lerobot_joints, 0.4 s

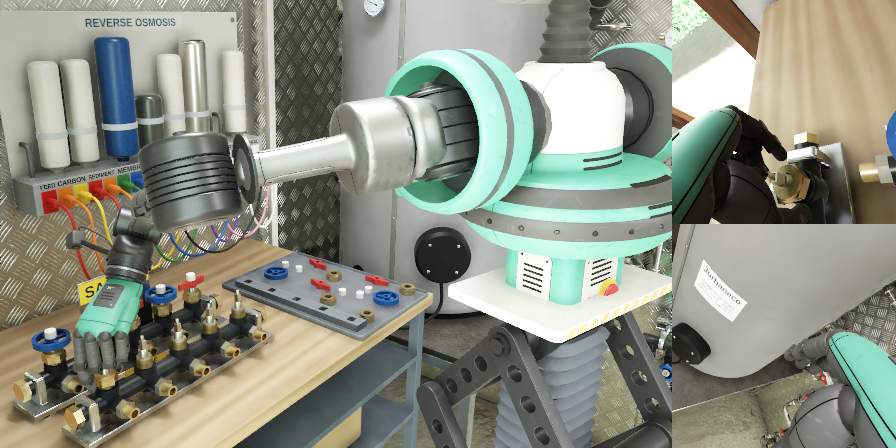R joints 66 118 -15 137 106 -93 58, 265 -355 486, -1 0 -100, 88 -48 -1, 96, tips 15 -12 123, 21 106 124, 4 106 125, -13 107 122, -28 104 102. L joints 68 78 -91 90 63 -96 146, 343 557 89, 0 1 -100, 64 -76 -1, 29, tips 15 -16 124, 15 -77 125, 6 -44 75, -10 -40 66, -22 -40 59. Torso joints 336. Base. Camera -505 753 597, 77 -56 -32, -58 -81 1
{"right_j1.pos": 65.9, "right_j2.pos": 118.3, "right_j3.pos": -15.4, "right_j4.pos": 137.1, "right_j5.pos": 105.9, "right_j6.pos": -93.5, "right_j7.pos": 58.0, "right_grip.pos": 100, "right_thumb_x.pos": 15.0, "right_thumb_y.pos": -12.0, "right_thumb_z.pos": 123.1, "right_index_x.pos": 21.1, "right_index_y.pos": 105.7, "right_index_z.pos": 124.2, "right_middle_x.pos": 4.0, "right_middle_y.pos": 106.3, "right_middle_z.pos": 125.3, "right_ring_x.pos": -12.5, "right_ring_y.pos": 106.7, "right_ring_z.pos": 121.6, "right_little_x.pos": -28.2, "right_little_y.pos": 104.4, "right_little_z.pos": 102.2, "left_j1.pos": 68.4, "left_j2.pos": 78.4, "left_j3.pos": -91.1, "left_j4.pos": 89.5, "left_j5.pos": 63.1, "left_j6.pos": -95.9, "left_j7.pos": 146.3, "left_grip.pos": 30, "left_thumb_x.pos": 15.2, "left_thumb_y.pos": -16.3, "left_thumb_z.pos": 124.3, "left_index_x.pos": 14.7, "left_index_y.pos": -77.1, "left_index_z.pos": 125.1, "left_middle_x.pos": 6.4, "left_middle_y.pos": -43.9, "left_middle_z.pos": 74.7, "left_ring_x.pos": -9.8, "left_ring_y.pos": -40.1, "left_ring_z.pos": 66.0, "left_little_x.pos": -21.7, "left_little_y.pos": -39.6, "left_little_z.pos": 59.0, "t1.pos": 336.1, "forward.pos": 0.0, "left.pos": 0.0, "turn_left.pos": 0.0}

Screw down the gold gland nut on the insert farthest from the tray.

{"right_j1.pos": 65.8, "right_j2.pos": 118.3, "right_j3.pos": -15.2, "right_j4.pos": 137.0, "right_j5.pos": 105.9, "right_j6.pos": -93.6, "right_j7.pos": 58.0, "right_grip.pos": 100, "right_thumb_x.pos": 14.9, "right_thumb_y.pos": -12.0, "right_thumb_z.pos": 123.1, "right_index_x.pos": 21.1, "right_index_y.pos": 105.6, "right_index_z.pos": 124.2, "right_middle_x.pos": 3.9, "right_middle_y.pos": 106.3, "right_middle_z.pos": 125.3, "right_ring_x.pos": -12.6, "right_ring_y.pos": 106.7, "right_ring_z.pos": 121.6, "right_little_x.pos": -28.2, "right_little_y.pos": 104.3, "right_little_z.pos": 102.2, "left_j1.pos": 68.1, "left_j2.pos": 77.3, "left_j3.pos": -90.5, "left_j4.pos": 87.5, "left_j5.pos": 65.0, "left_j6.pos": -97.0, "left_j7.pos": 147.9, "left_grip.pos": 26, "left_thumb_x.pos": 15.2, "left_thumb_y.pos": -20.3, "left_thumb_z.pos": 124.3, "left_index_x.pos": 14.7, "left_index_y.pos": -73.2, "left_index_z.pos": 125.1, "left_middle_x.pos": 6.4, "left_middle_y.pos": -43.9, "left_middle_z.pos": 73.7, "left_ring_x.pos": -9.9, "left_ring_y.pos": -40.2, "left_ring_z.pos": 65.4, "left_little_x.pos": -21.7, "left_little_y.pos": -39.7, "left_little_z.pos": 59.0, "t1.pos": 335.7, "forward.pos": 0.1, "left.pos": 0.0, "turn_left.pos": 0.0}
